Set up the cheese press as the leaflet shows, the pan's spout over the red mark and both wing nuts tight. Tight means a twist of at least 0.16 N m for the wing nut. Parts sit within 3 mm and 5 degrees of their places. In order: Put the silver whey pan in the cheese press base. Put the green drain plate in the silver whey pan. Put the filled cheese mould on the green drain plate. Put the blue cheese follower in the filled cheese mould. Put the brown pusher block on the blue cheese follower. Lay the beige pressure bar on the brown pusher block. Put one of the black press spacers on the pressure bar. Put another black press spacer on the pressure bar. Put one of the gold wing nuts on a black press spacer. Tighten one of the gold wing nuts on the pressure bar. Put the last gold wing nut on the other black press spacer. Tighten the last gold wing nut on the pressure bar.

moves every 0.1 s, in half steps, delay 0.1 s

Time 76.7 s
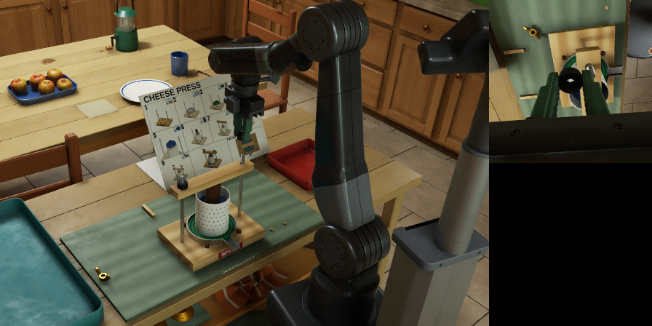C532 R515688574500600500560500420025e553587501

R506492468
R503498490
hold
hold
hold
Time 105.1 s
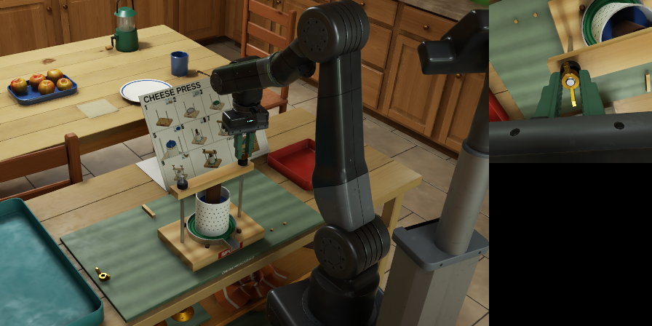C532 R516699570500600500405500468019e551587502

R501500498500618500500
R501500498500618500500
R501500498500618500500
R501500498500620500500
R501500498500620500500
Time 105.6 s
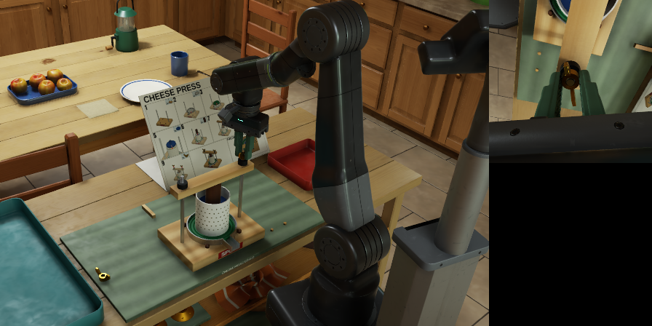C532 R516699570500600500429500571019e551587503

R501500498500620500500
R501500498500620500500
R501500498500620500500
R501500498500620500500
R501500498500620500500
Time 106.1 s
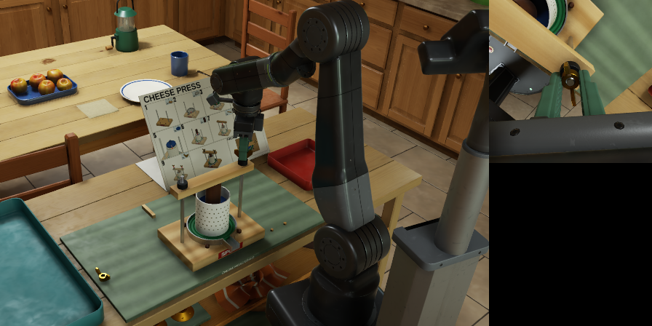C532 R516699570500600500533500594019e551587503

R501500498500620500500
R501500498500620500500
R501500498500620500500
R501500498500620500500
R501500498500618500500
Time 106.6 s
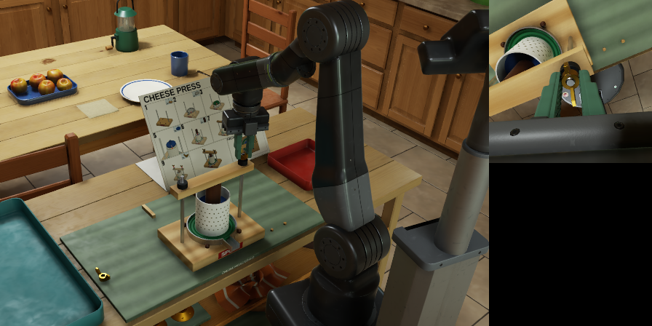C532 R516699570500600500599500511019e551587503

R501500498500618500500
R501500498500620500500
R501500498500620500500
R501500498500620500500
R501500498500620500500
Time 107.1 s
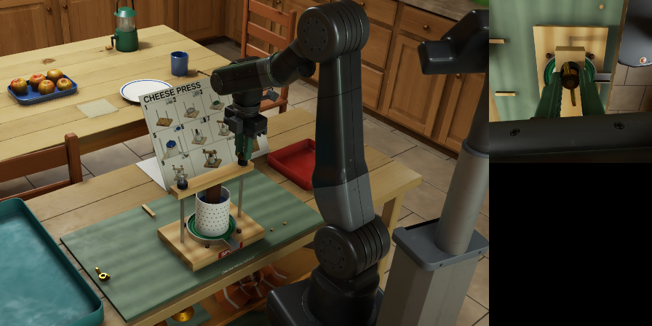C532 R516699570500600500553500415019e551587502

R501500498500620500500
R501500498500620500500
R501500498500620500500
R501500498500612500537
R501500498500570500500
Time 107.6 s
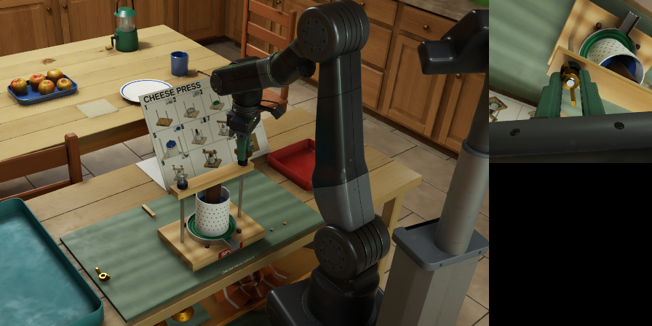C532 R516699570500600500449500414019e551587503

hold
R501500498499504502500
hold
R503498499500500500500
R503498499500490500500
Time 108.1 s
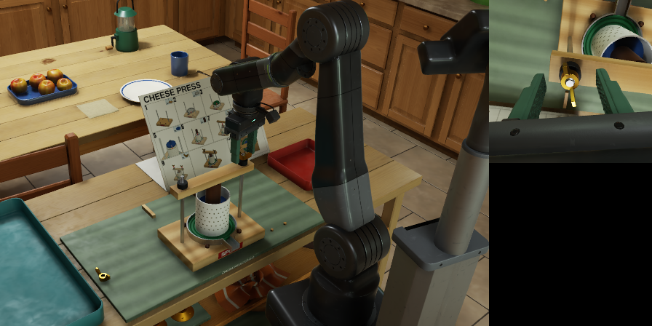C532 R516699570500600500439500421056e551587503

R501498498500450500500
R500500500500406500500
R502500501500384500500
R503500499500380500500
R501498498500380500500
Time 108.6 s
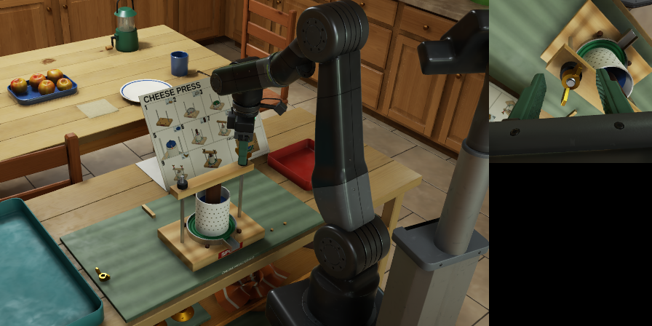C532 R516699570500600500516500401056e551587503

R501498498500382500500
R503498499500382500500
R503500499500380500500
R501500498500380500500
R501500498500380500500
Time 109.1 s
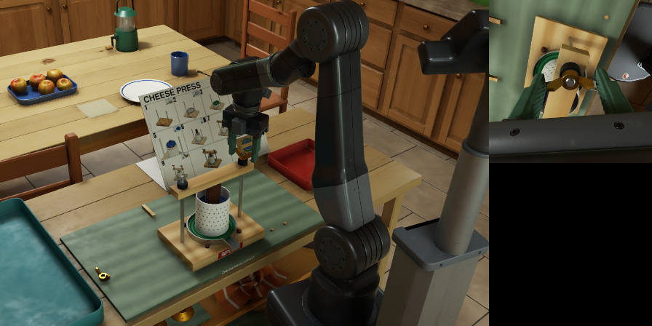C532 R516699570500600500596500471056e551587503

R501498498500380500500
R503498499500380500500
R503498499500382500500
R501500498500382500500
R501500498500380500500
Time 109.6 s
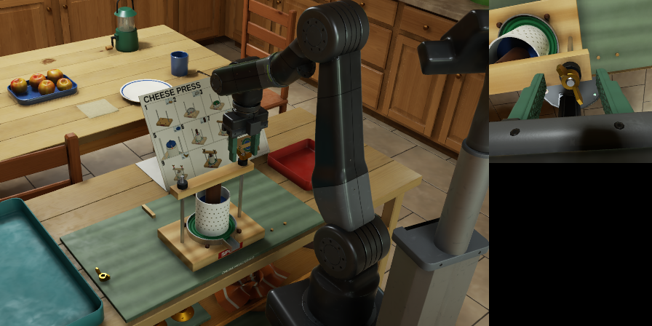C532 R516699570500600500568500574056e551587503

R500500500500380500500
R502498501500380500500
R503498499500380500500
R501498498500382500500
R501500498500382500500
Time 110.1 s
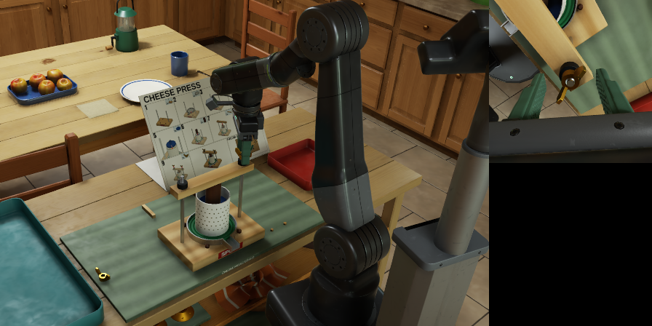C532 R516699570500600500463500593056e551587503

R501500498500380500500
R503498499500380500500
R503498499500380500500
R503500499499380502500
R501500498499380502500
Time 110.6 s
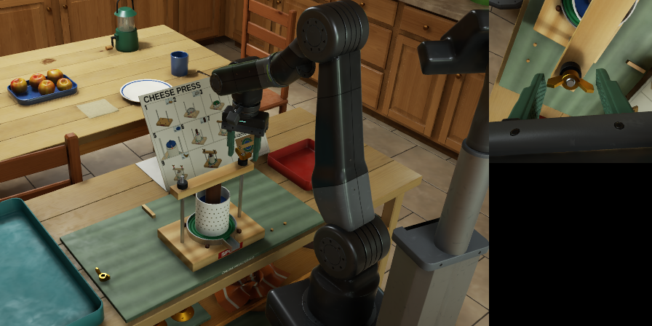C532 R516699570500600500400500506056e551587503

R500498500502390501460
R500498500502430501460
R501500498500474500460
R503500499500496500460
hold
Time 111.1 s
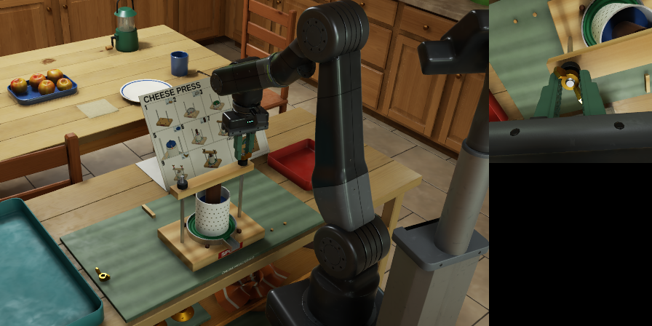C532 R516699570500600500411500454018e551587503

hold
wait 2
R501498498500550500507
R501498498500598500500
R501498498500614500500
R501498498500614500500
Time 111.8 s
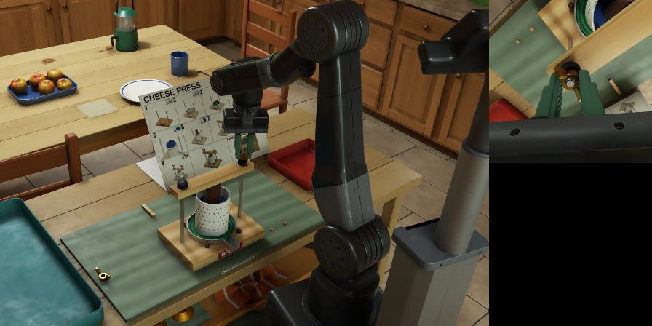C532 R516699570500600500400500510018e551587503

R501498498500616500500
R501498498500616500507
R501498498500616500500
R501498498500616500500
R501498498500616500500
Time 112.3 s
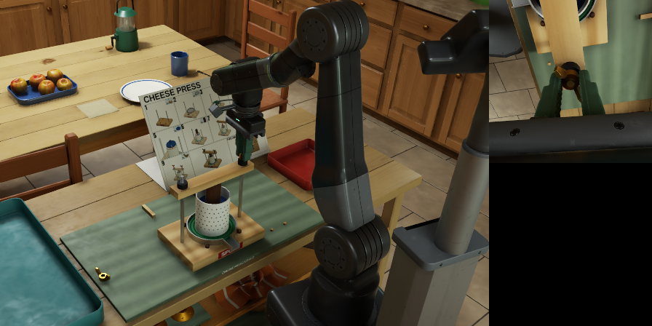C532 R516699570500600500462500593019e551587503

R501498498500616500500
R501498498500616500500
R501498498500616500500
R501498498499616502500
R501498498500616500500
